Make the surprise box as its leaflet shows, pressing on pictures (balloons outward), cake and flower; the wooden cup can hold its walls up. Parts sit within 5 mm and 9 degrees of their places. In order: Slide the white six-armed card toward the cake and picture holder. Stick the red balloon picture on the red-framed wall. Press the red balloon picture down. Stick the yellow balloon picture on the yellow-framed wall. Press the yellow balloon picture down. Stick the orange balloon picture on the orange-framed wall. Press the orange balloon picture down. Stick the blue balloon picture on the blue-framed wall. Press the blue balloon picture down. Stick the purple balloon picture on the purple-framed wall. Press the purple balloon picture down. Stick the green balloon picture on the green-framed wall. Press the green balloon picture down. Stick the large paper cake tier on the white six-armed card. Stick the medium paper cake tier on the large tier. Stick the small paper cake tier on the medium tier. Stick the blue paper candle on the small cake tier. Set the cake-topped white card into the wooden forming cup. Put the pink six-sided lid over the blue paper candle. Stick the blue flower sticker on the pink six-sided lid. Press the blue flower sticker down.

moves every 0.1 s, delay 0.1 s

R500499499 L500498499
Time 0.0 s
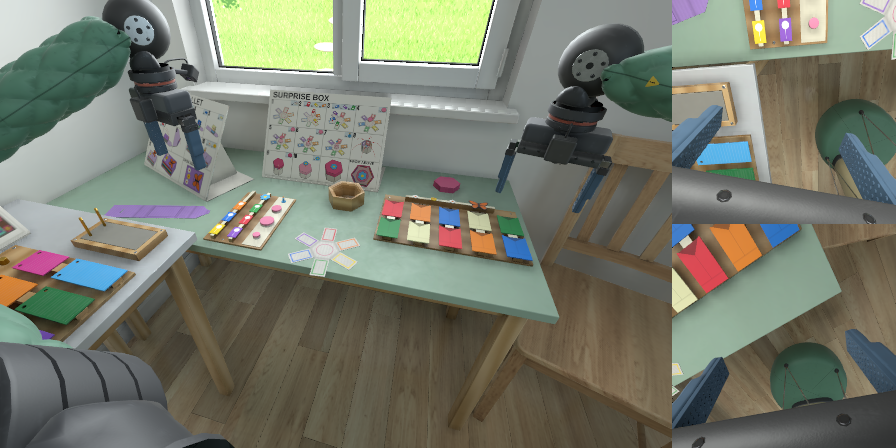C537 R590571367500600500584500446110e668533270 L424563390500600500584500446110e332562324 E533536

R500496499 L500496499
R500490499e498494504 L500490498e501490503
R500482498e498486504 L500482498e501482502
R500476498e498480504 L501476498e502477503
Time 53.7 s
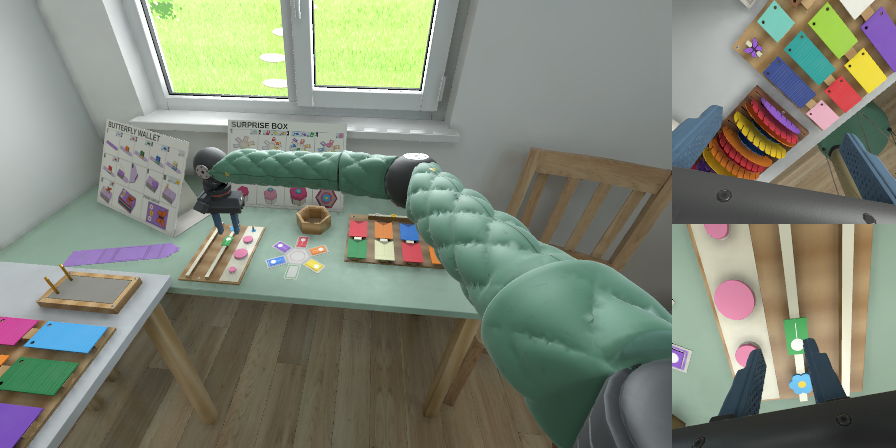C537 R422640429500600500400500503036e542576391 L324562248500600500590500543110e332562135 E475537

R499499500500502501500
hold
hold
R501503500
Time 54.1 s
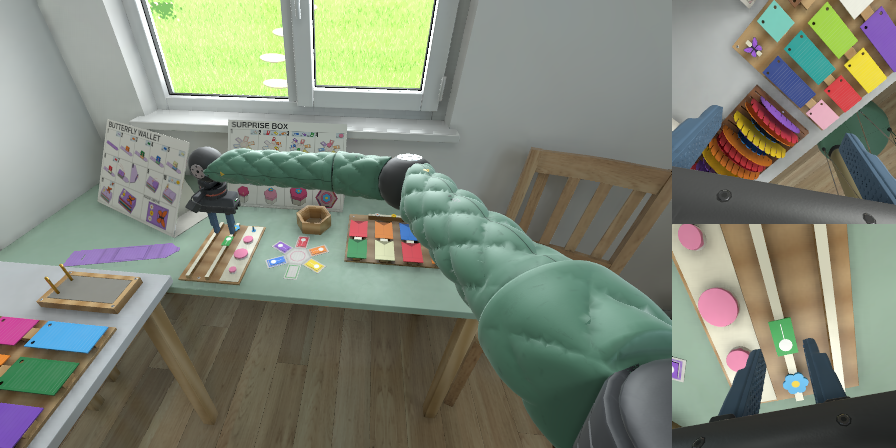C537 R419640429500600500400500510036e540576391 L324562248500600500590500543110e332562135 E475537

R501509499
R501513499
R501514500
R501512500
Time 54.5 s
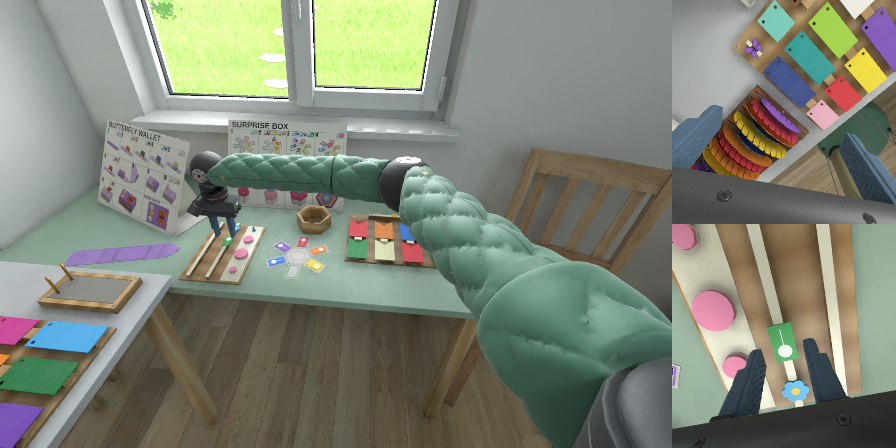C537 R419644429500600500400500509036e540578391 L324562248500600500590500543110e332562135 E475537

R501509499
R501504499
R501501499501500500482
hold
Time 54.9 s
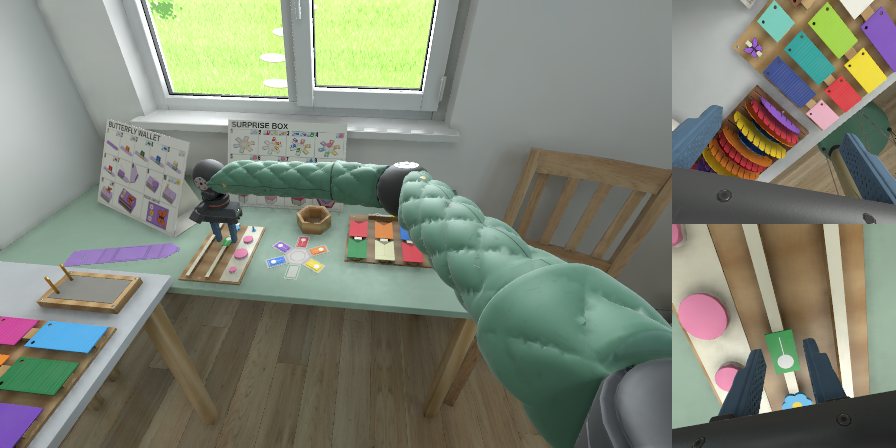C537 R419649429500600500400500509036e539580390 L324562248500600500590500543110e332562135 E475537

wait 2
R501499500
hold
R501498500500500500494
R501493500
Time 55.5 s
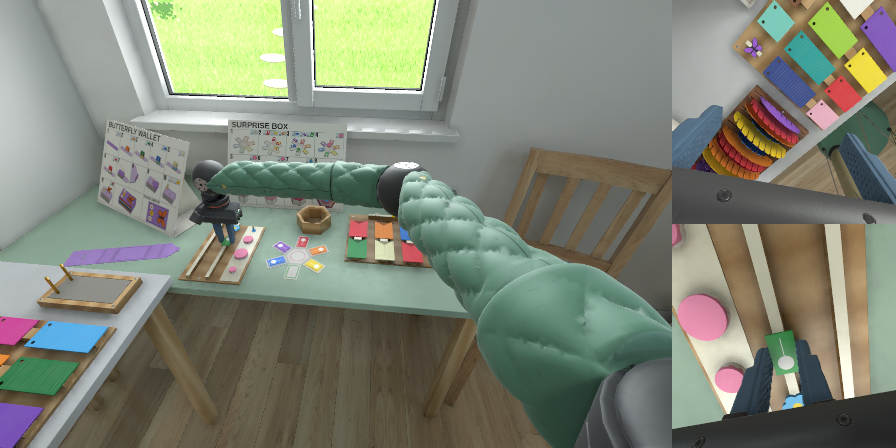C537 R419649429500600500400500509023e539580390 L324562248500600500590500543110e332562135 E475537

R501487499500499500500
R504482498500494500500
R508480496500488500500
R515485493500478500500
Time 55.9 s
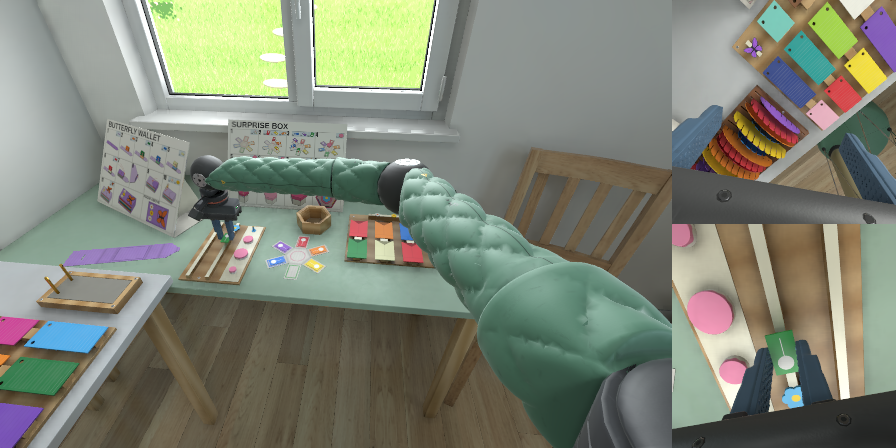C537 R420645429500600500400500505023e540578390 L324562248500600500590500543110e332562135 E475537

R521492490499468500500
R524497488499461500500
R526498487500457500500
R526499486500457500500
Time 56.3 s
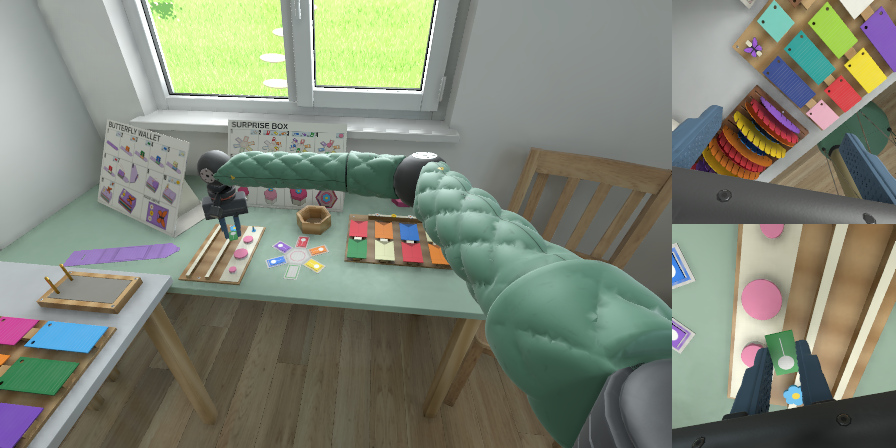C537 R427641425500600500408500461023e550575392 L324562248500600500590500543110e332562135 E475537

R527498486499456500500
R527498486499456500500
R526499486499457500500
R526499486500457500500
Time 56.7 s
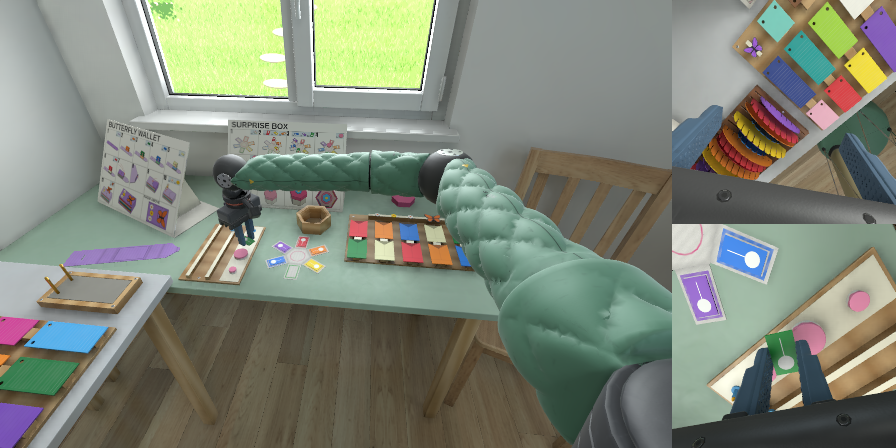C537 R439641419500600500452500412023e562573392 L324562248500600500590500543110e332562135 E475537

R527499487500455500500
R527498487499456500500e519494499
R526499486499457500500
R526499486500456500500
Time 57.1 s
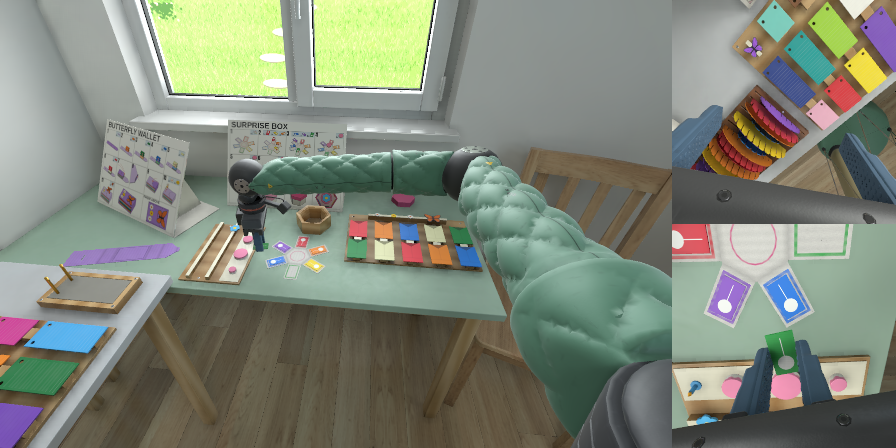C537 R450641413500600500517500401023e574571392 L324562248500600500590500543110e332562135 E475537

R527499486500455500500
R527498487500456500500
R526499487500457500500
R524502488500460499500e517496496
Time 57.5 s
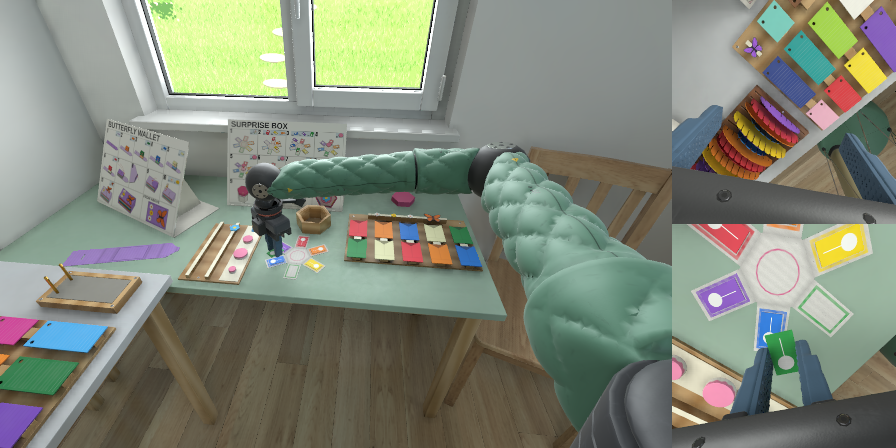C537 R461641407499600500575501434023e586569390 L324562248500600500590500543110e332562135 E475537

R523505489500463499500e516497496
R516507491499473500500e510501497
R510509494499484500500
R505508498500492500500
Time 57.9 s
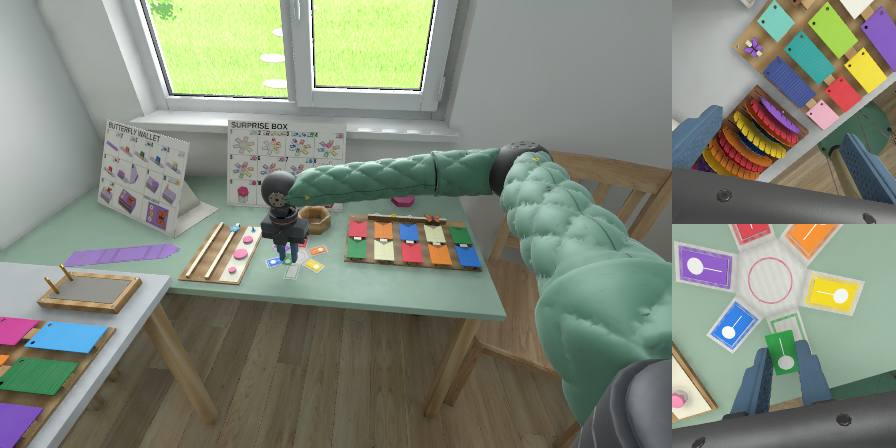C537 R470644403500600500598500481023e594568388 L324562248500600500590500543110e332562135 E475537

R502506500
R501503500
hold
hold
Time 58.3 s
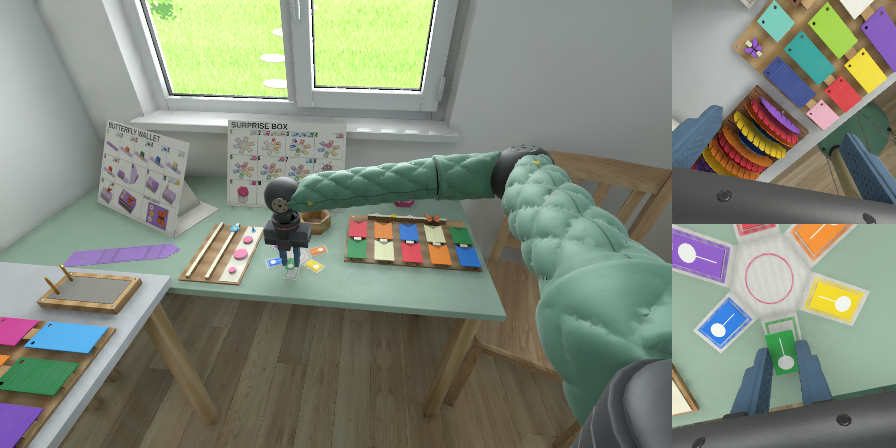C537 R471647402500600500599500488023e594569387 L324563248500600500590500543110e332562135 E475537

hold
R501503499
R501507499
R501509499
R501510499
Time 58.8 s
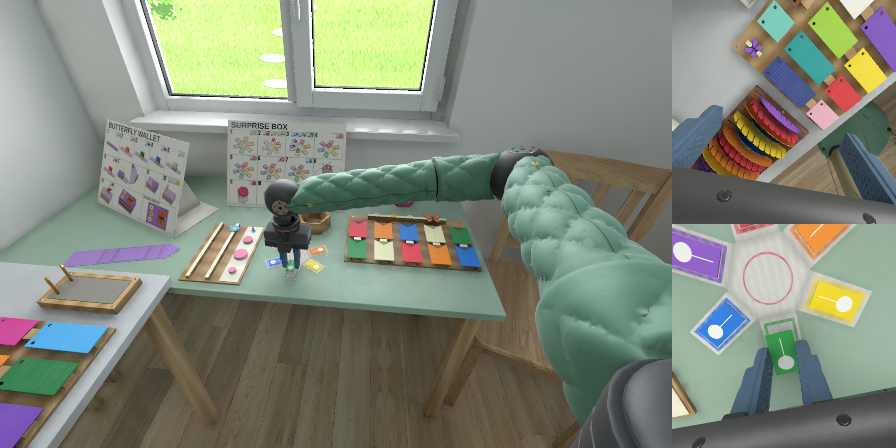C537 R471649402500600500599500488023e594570387 L324563248500600500590500543110e332562135 E475537

R501509499
R501506499
R501503499
R501501500500500500510
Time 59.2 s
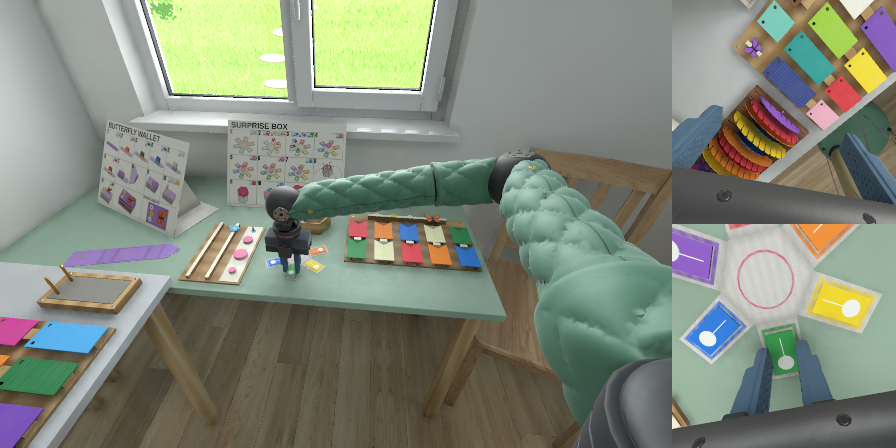C537 R471653402500600500599500488023e594572387 L324563248500600500590500543110e332562135 E475537

R501500500
hold
hold
R501498499
R501496499
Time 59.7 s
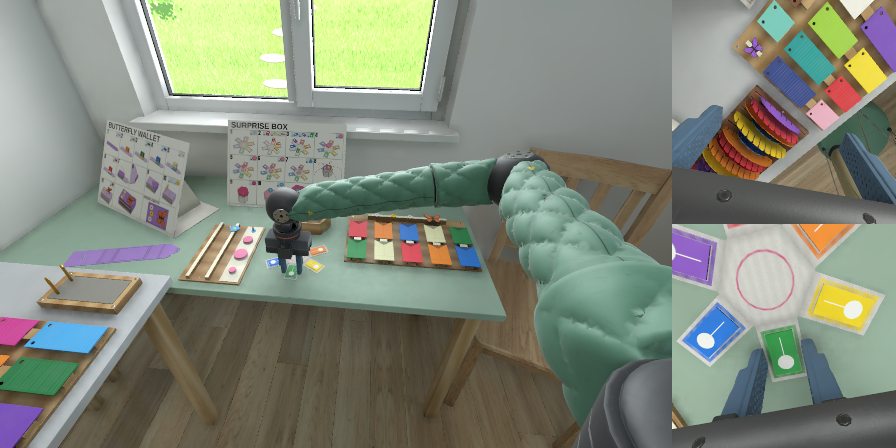C537 R471653402500600500599500488033e594572387 L324563248500600500590500543110e332562135 E475537

R499494500
R491494501
R483497501
R487501501
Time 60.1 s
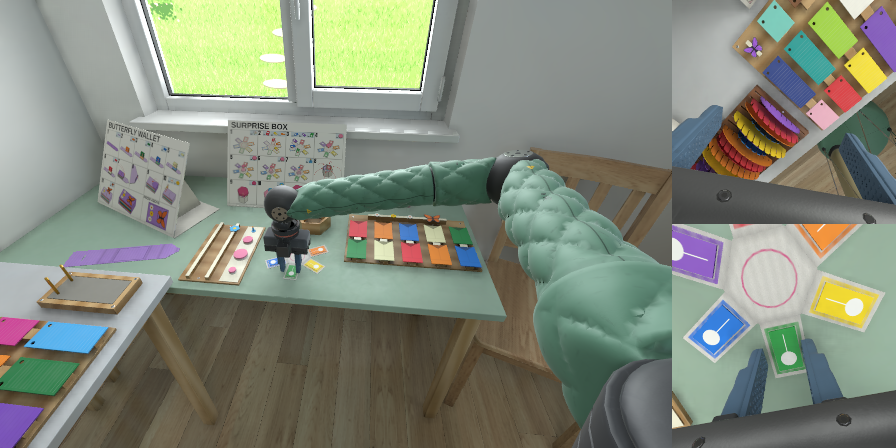C537 R469652402500600500599500488033e592572388 L324562248500600500590500543110e331562135 E475537

R497503501
R501503500
R501502499
R501501499
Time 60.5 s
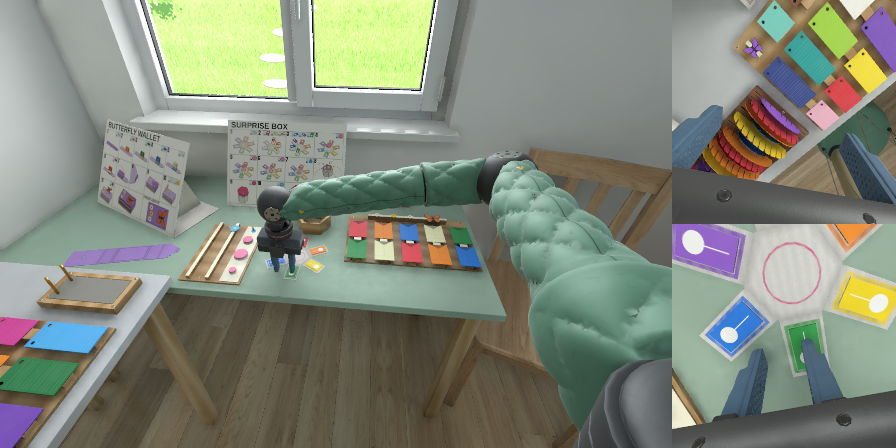C537 R466653403500600500599500488033e589573388 L324563248500600500590500543110e332562135 E475537

hold
hold
hold
R501493499
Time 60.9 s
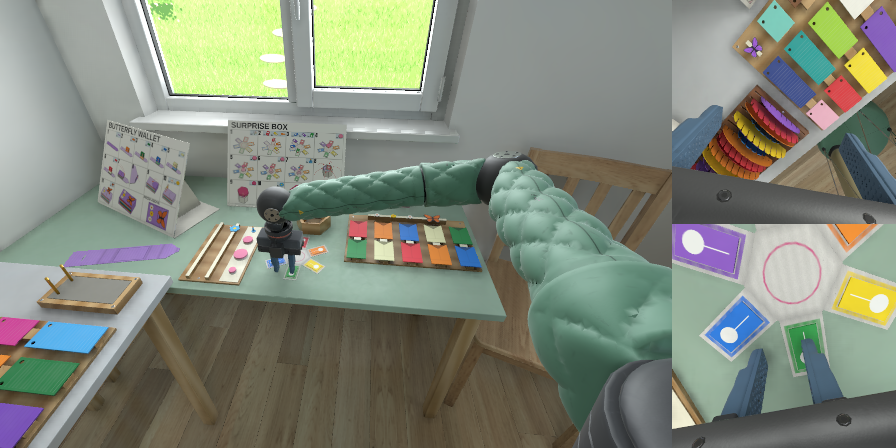C537 R466653403500600500599500488033e589573389 L324563248500600500590500543110e332562135 E475537

R500483499500500500523
R495474502
R488471505e487488505
R477477509e474491507
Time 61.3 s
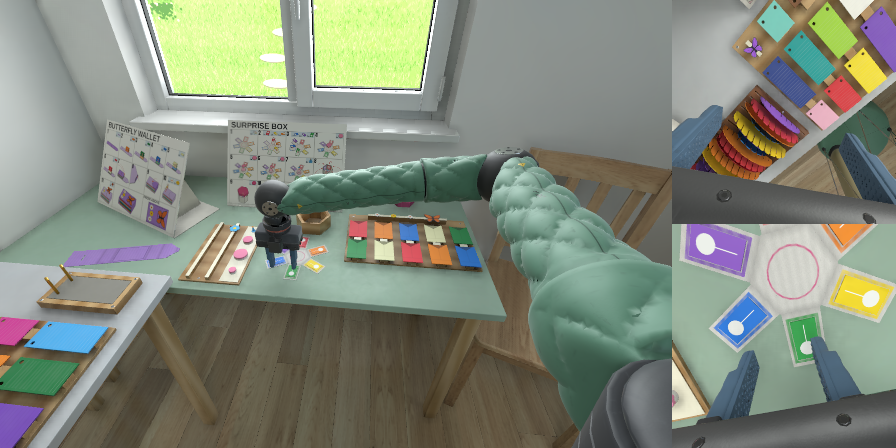C537 R465647403500600500599500488056e588570389 L324562248500600500590500543110e332562135 E475537

R466487514e462498508
R459495517500499500500e453501508
R456498518e449501507
R458498517500499501500e453504504
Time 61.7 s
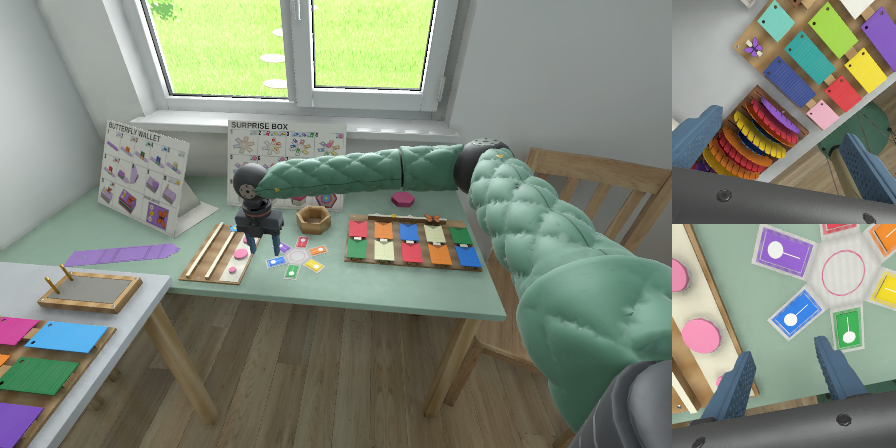C537 R450641409501600500599499489056e574568392 L324562248500600500590500543110e332562135 E475537

R463497515e458504502
R473497511
R485499506501499500500
R493499503
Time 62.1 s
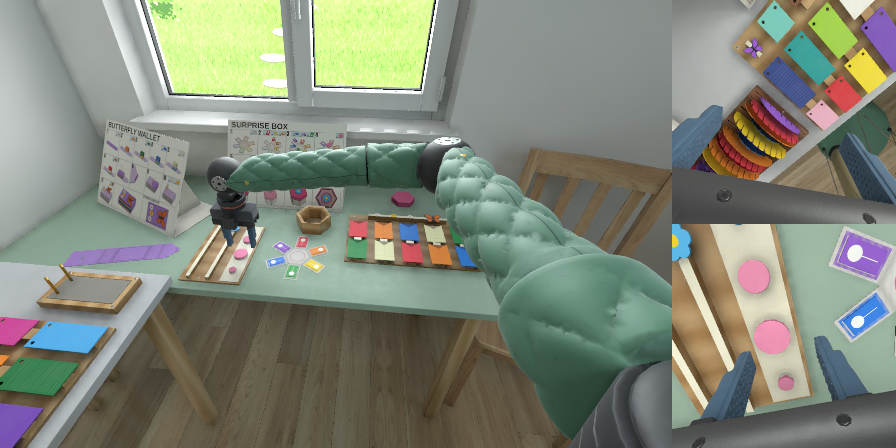C537 R435641415500600499599500489056e558568393 L324563248500600500590500543110e332562135 E475537

hold
hold
hold
R501504499
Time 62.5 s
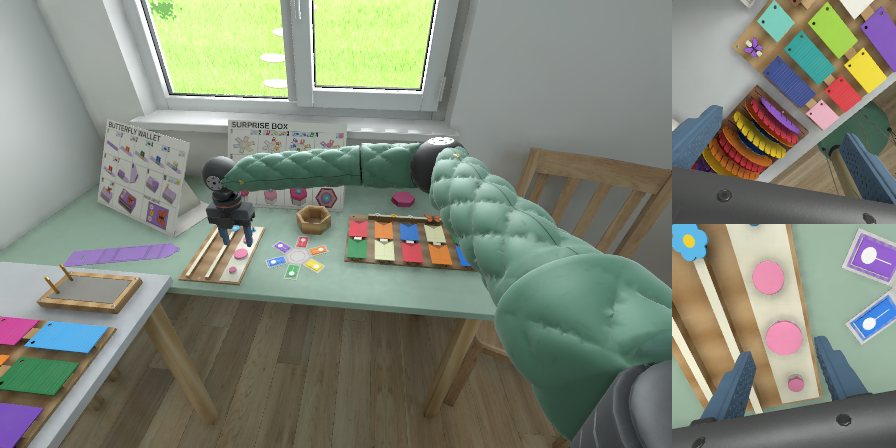C537 R432641416500600500600500490056e556568393 L324562248500600500590500543110e332562135 E475537

R501510499
R501515499
R501516498
R501513498
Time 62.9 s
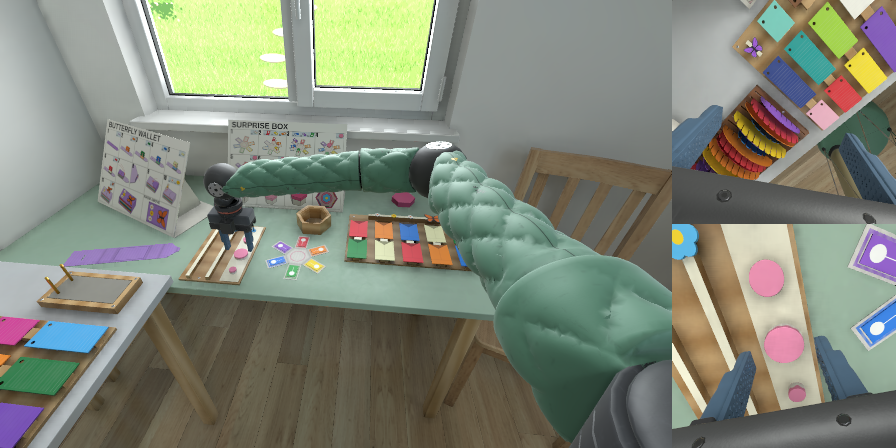C537 R432646416500600500600500490056e555570393 L324562248500600500590500543110e332562135 E475537

R501510499
R501506500
R501502500500500500479
hold
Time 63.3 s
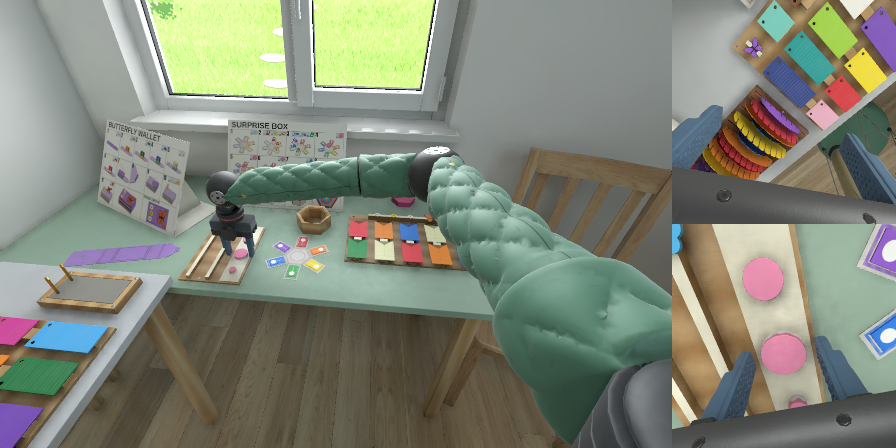C537 R432650416500600500600500490056e555573392 L324562248500600500590500543110e332562135 E475537

R501499499
hold
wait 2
R501497500
R501492500
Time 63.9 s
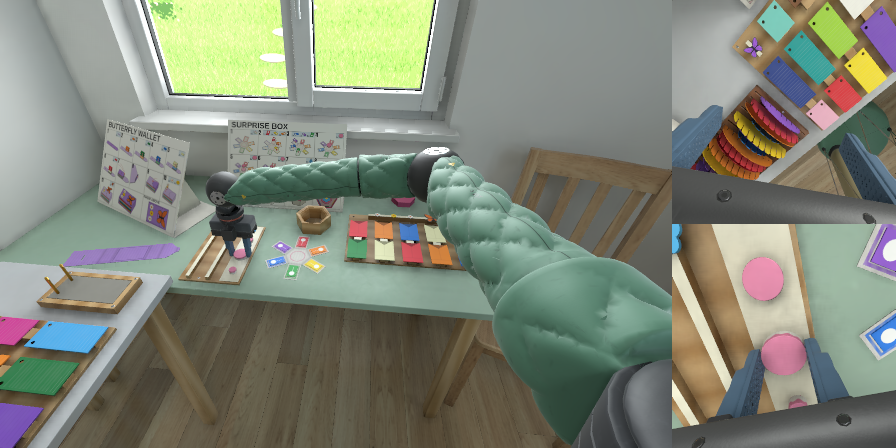C537 R432651416500600500600500490039e555573392 L324562248500600500590500543110e332562135 E475537

R502486499
R508480499
R517477500
R531482502
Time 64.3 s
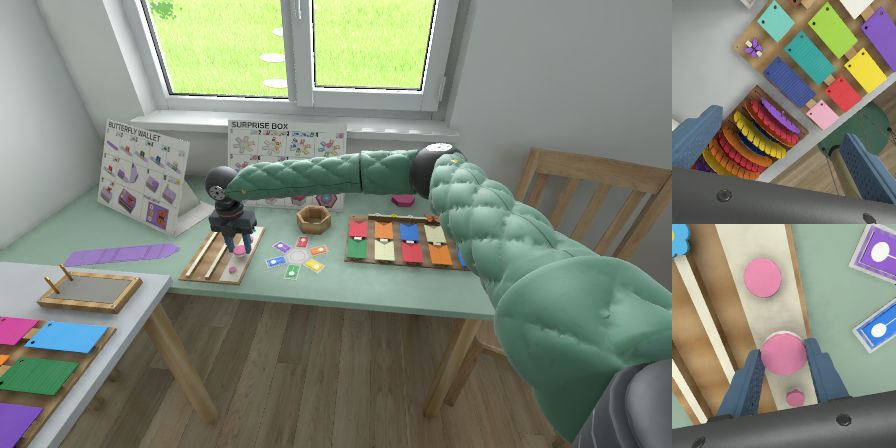C537 R434646415500600500600500490039e557570393 L324562248500600500590500543110e332562135 E475537

R544492502
R553500502
R556504502
R555507502
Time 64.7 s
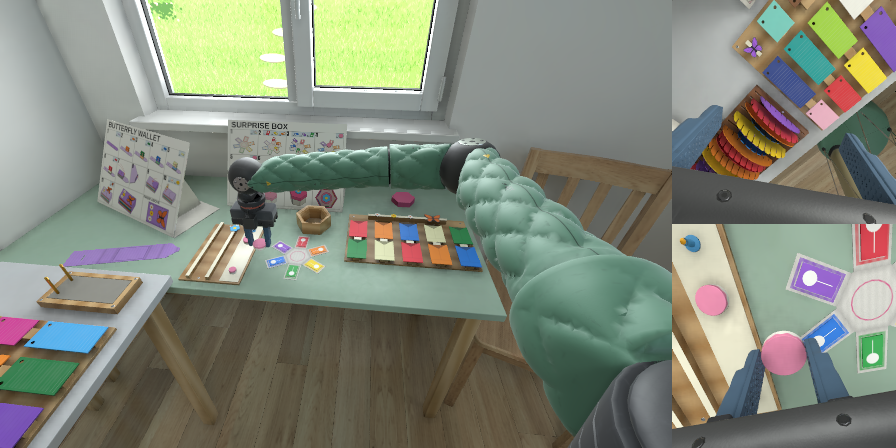C537 R451642417500600500600500490039e574568392 L324562248500600500590500543110e332562135 E475537

R548508502
R535507501
R522505500e514501496
R510502500500500500500e504499499
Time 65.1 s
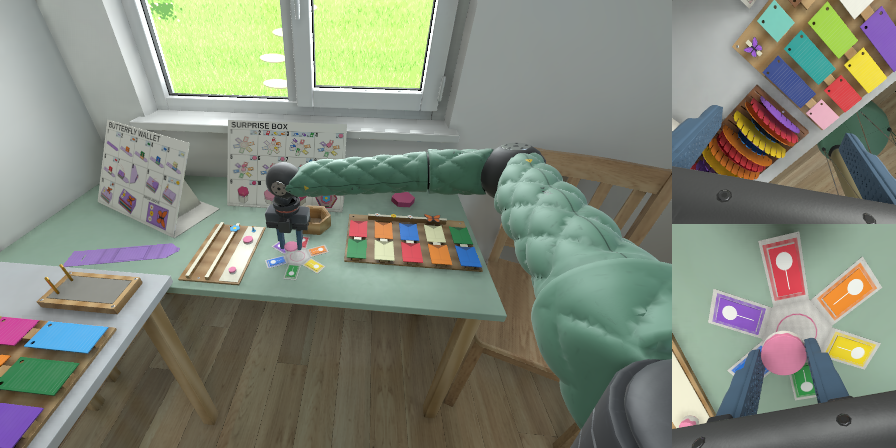C537 R471646418500600500600500490039e593569388 L324562248500600500590500543110e331562135 E475537

hold
R501499500
hold
hold
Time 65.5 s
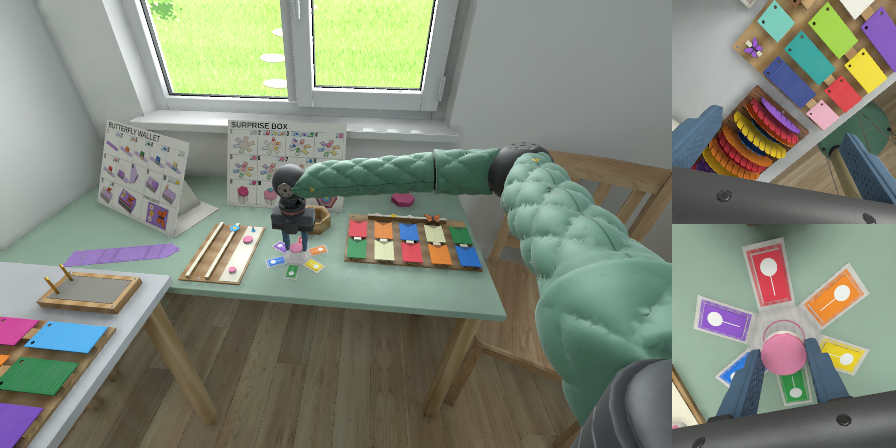C537 R473646418500600500600500490039e594568388 L324562248500600500590500543110e332562135 E475537

R501503500
R501507500
R501509499
R501509499
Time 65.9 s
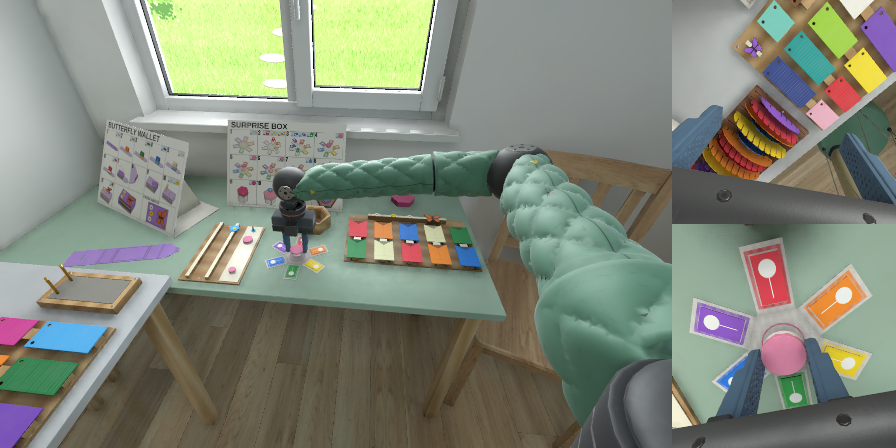C537 R473648418500600500600500490039e593569388 L324562248500600500590500543110e332562135 E475537

R501508499
R501506499
R501504499
R501503500
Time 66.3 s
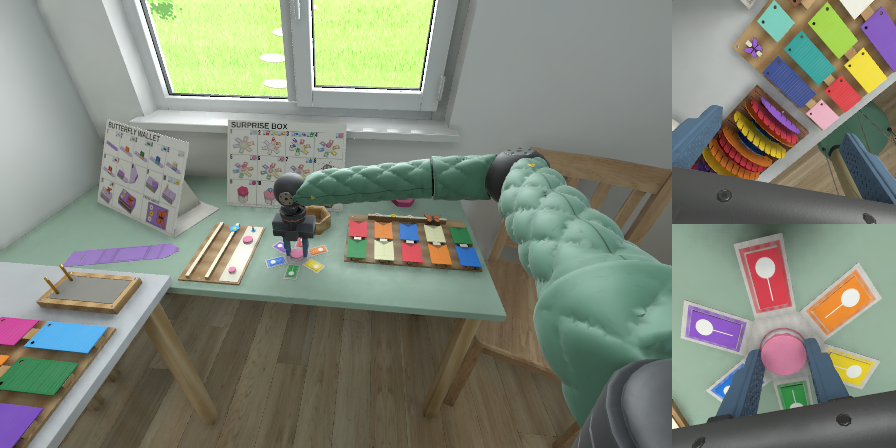C537 R473652418500600500600500490039e593571387 L324562248500600500590500543110e332562135 E475537

R501502500
hold
hold
R501501500
R501500500500500500514
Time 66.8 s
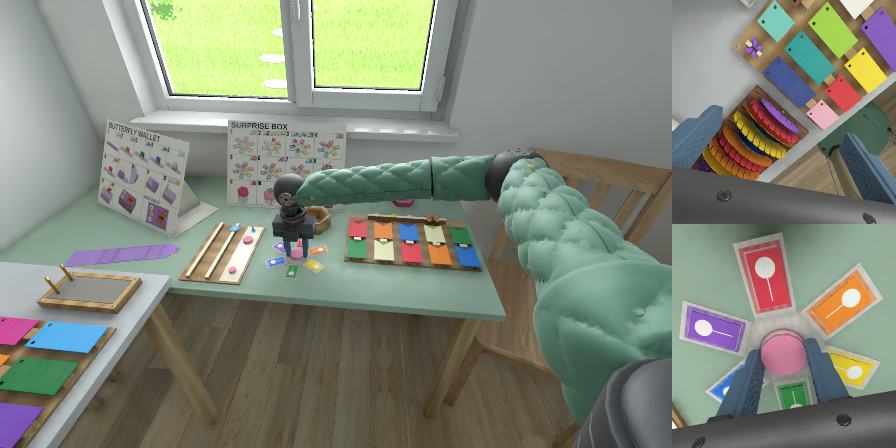C537 R473652418500600500600500490039e593571388 L324562248500600500590500543110e331562135 E475537

hold
hold
hold
R501496499
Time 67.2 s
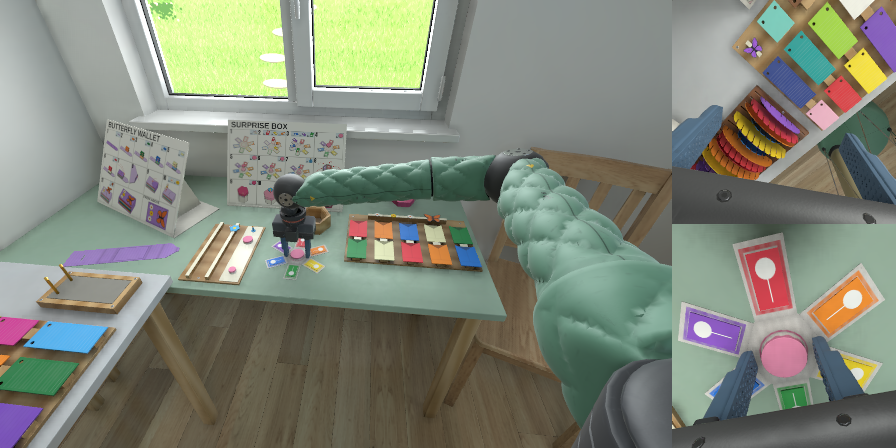C537 R473653418500600500600500490053e593571387 L324562248500600500590500543110e332562135 E475537

R501490499
R500483500500500501494
R494476502
R486474505500500500500
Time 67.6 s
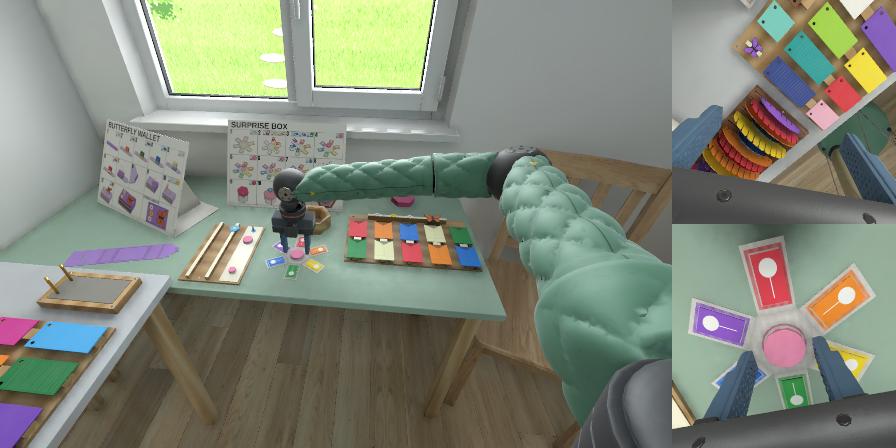C537 R472647418500600500600500490047e593569388 L324562248500600500590500543110e331562135 E475537

R472480510
R460489515
R451495518
R448497520e439500509
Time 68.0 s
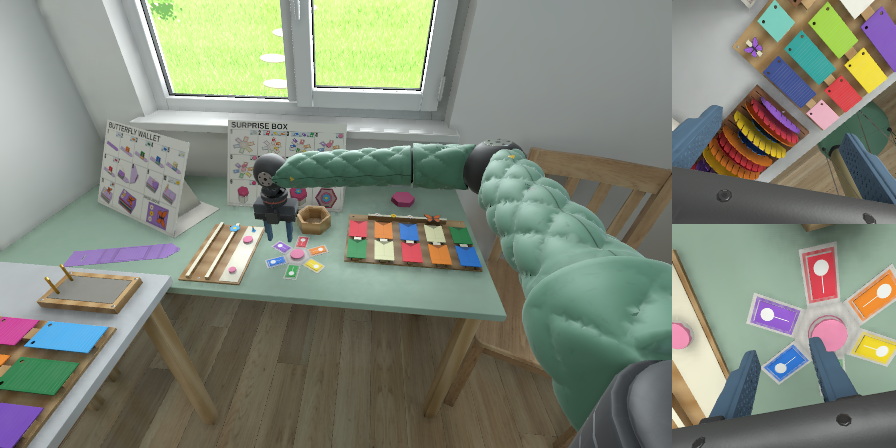C537 R458641423500600500600500490047e582568391 L324562248500600500590500543110e332562135 E475537

R450498519
R456497516
R469498511
R481498507
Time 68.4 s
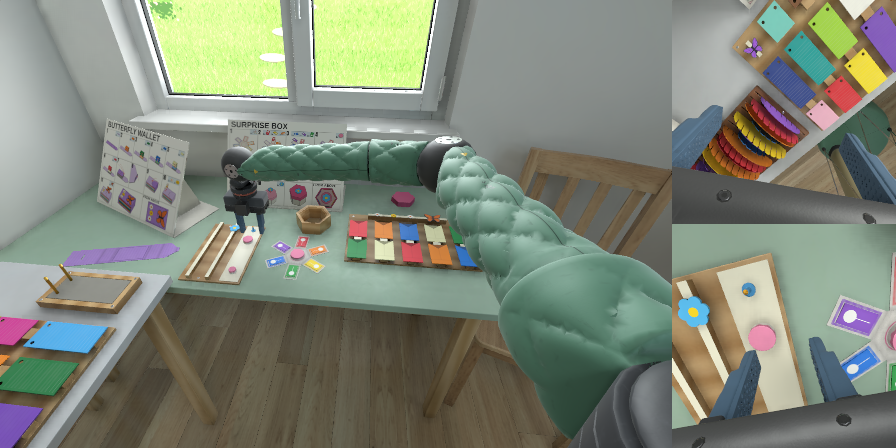C537 R437641431500600499600500490047e559567393 L324562248500600500590500543110e332562135 E475537

R493498504
hold
hold
hold
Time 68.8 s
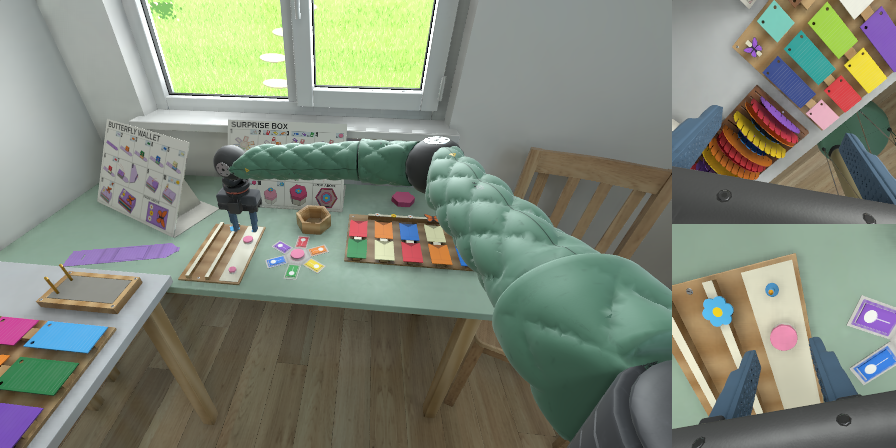C537 R434641432500600500600500490047e554568393 L324562248500600500590500543110e332562135 E475537

R501504500
R501511500
R501515499
R501516499
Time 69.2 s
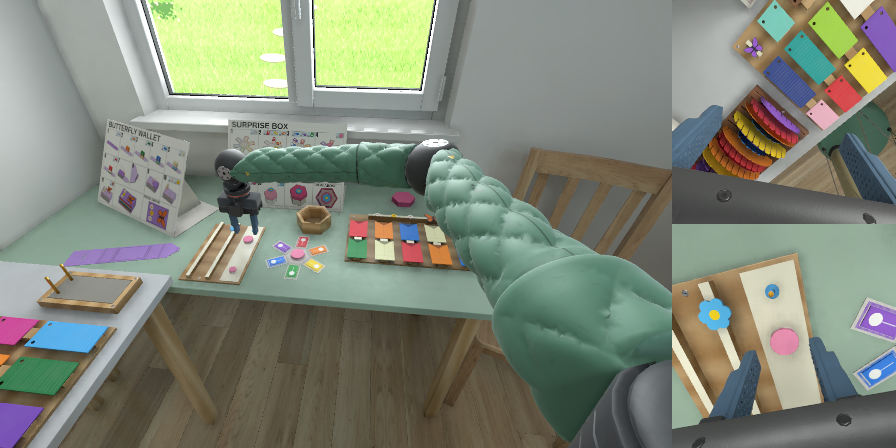C537 R434644432500600500600500490047e553569393 L324562248500600500590500543110e332562135 E475537

R501514499
R501511499
R501505499
R501502499500500500479
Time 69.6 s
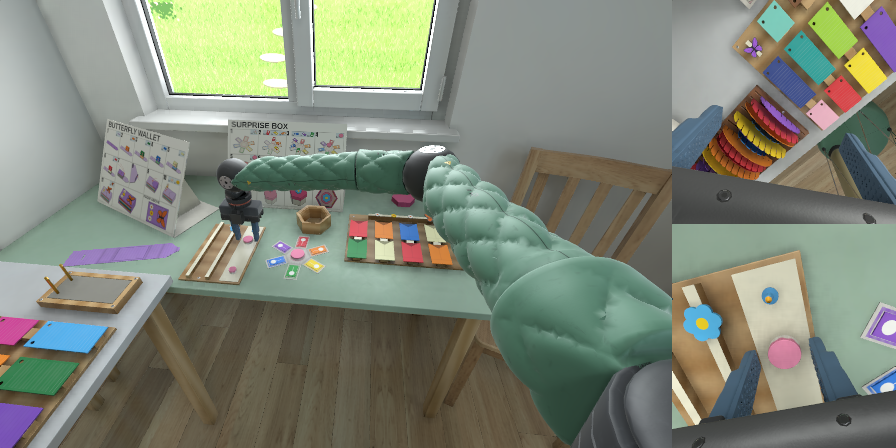C537 R434650432500600500600500490047e553572392 L324562248500600500590500543110e332562135 E475537

R501500499
hold
hold
R501498500
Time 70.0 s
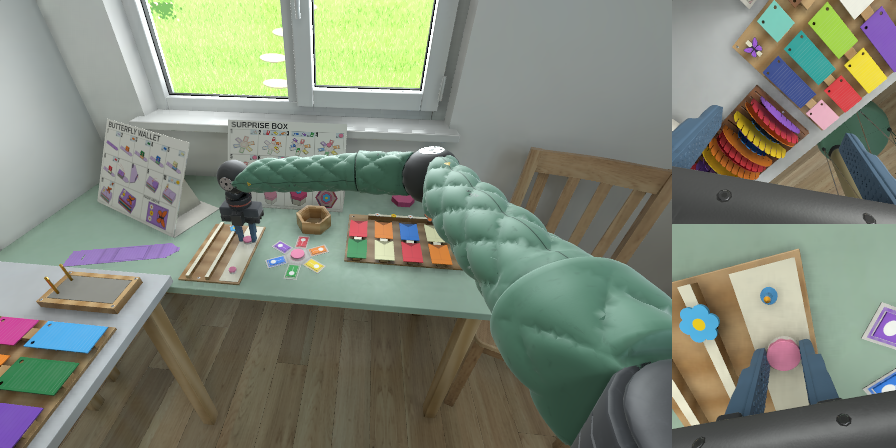C537 R434651432500600500600500490029e552573392 L324562248500600500590500543110e332562135 E475537

R501492500
R502485499500500500496
R508479497
R516478494
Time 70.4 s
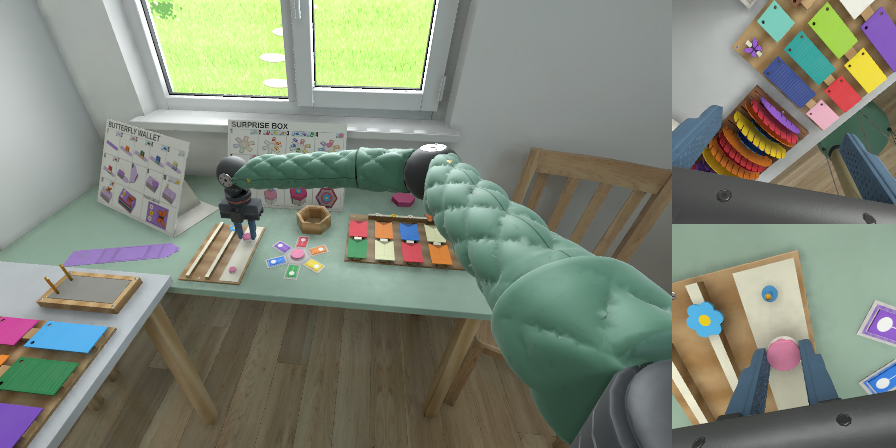C537 R434647431500600500600500490029e553571392 L324562248500600500590500543110e332562135 E475537

R530483490
R542491484
R551497481
R553501480
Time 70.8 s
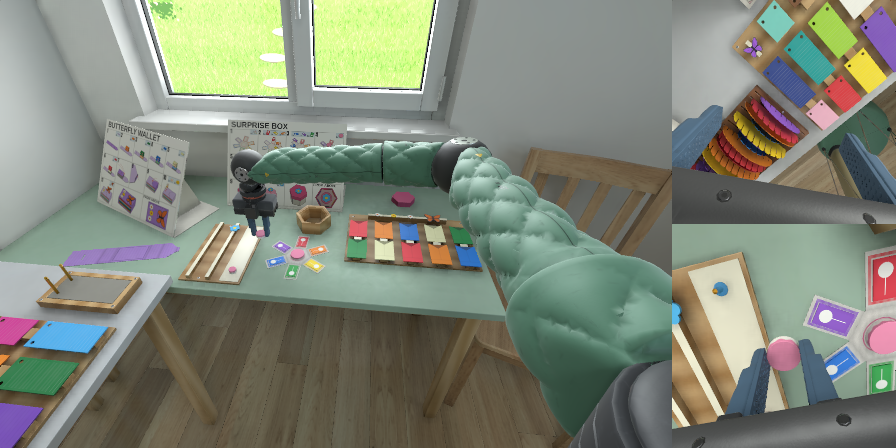C537 R449641426500600500600500490029e567568393 L324562248500600500590500543110e332562135 E475537

R552503481
R547504483
R534504488
R521503492
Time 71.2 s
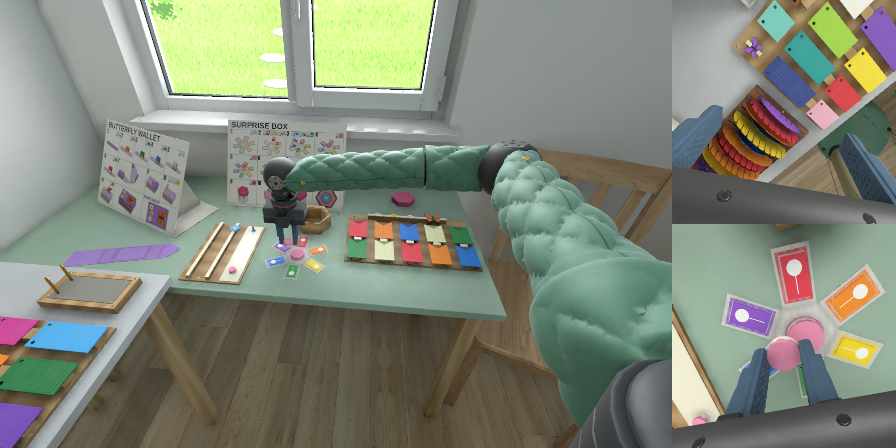C537 R469643419500600500600500490029e589568389 L324562248500600500590500543110e332562135 E475537

R510501496500500500500
hold
hold
R501498500
R501499500
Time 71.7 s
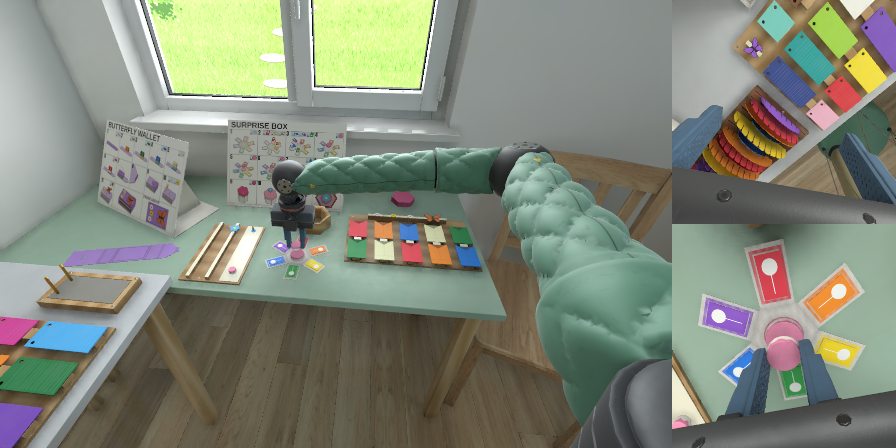C537 R473644418500600500600500490029e594568388 L324562248500600500590500543110e332562135 E475537

R501503500e494499502
R501507499e495503501
R501508499e494506501
R501509499e494506501
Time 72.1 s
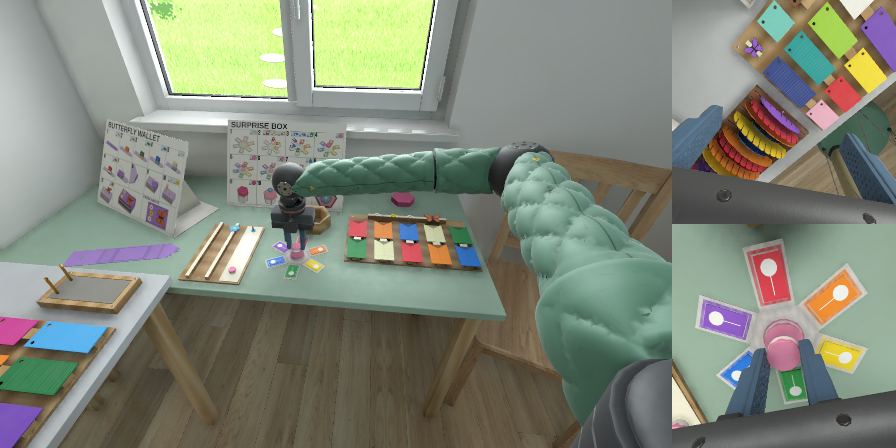C537 R473647418500600500600500490029e594569388 L324562248500600500590500543110e332562135 E475537

R501508500
R501506500
R501504499
R501503499
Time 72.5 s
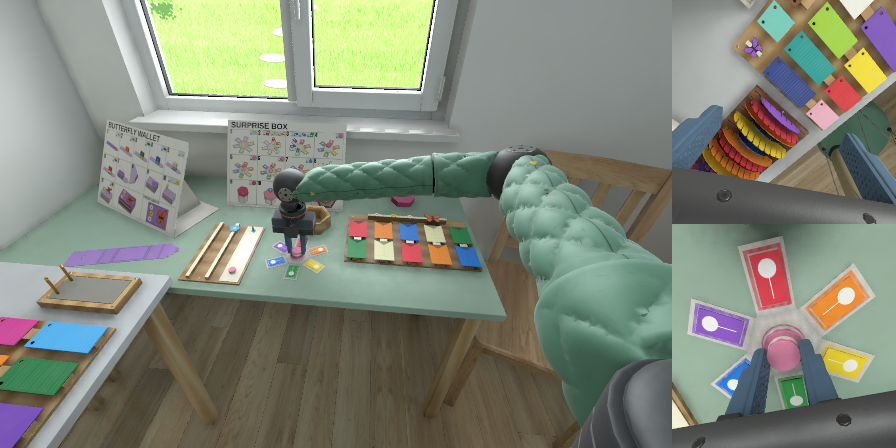C537 R473649418500600500600500490029e593570388 L324562248500600500590500543110e332562135 E475537

hold
hold
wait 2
R501500499500500500513
hold
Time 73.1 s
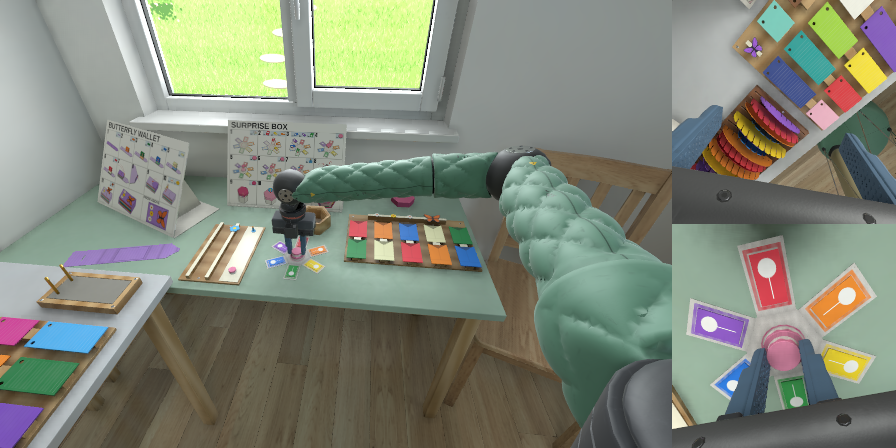C537 R473650418500600500600500490029e593570388 L324562248500600500590500543110e332562135 E475537

hold
hold
R501497500
R501492500
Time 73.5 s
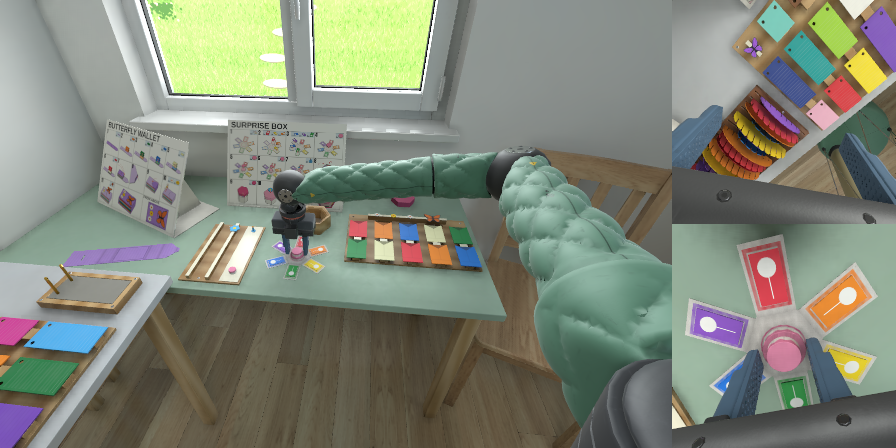C537 R473650418500600500600500490042e593570387 L324562248500600500590500543110e332562135 E475537

R500487499500500500494
R496482497
R489479495
R477483490
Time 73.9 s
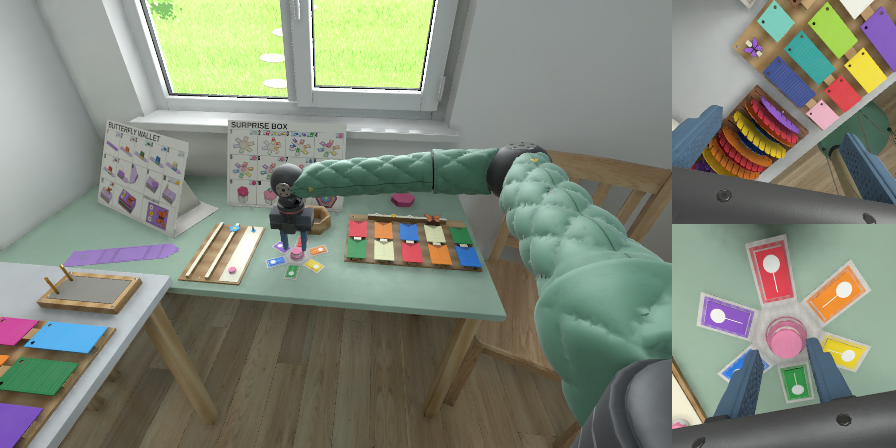C537 R471644417500600500600500490036e593568388 L324562248500600500590500543110e332562135 E475537

R466491485
R460496483
R457498482e457502508
R456498480
